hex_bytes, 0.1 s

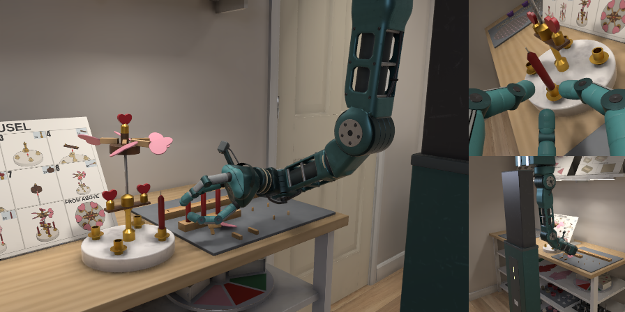R -94 263 836, -89 30 -34, 3 79 61, 29, tips 0 -23 153, 20 12 152, -20 11 152. Base. Camera 1162, 0 18 98, 100 0 0

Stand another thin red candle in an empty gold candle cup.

8278B071A74884A707CCF800800800800800800800800800800800800
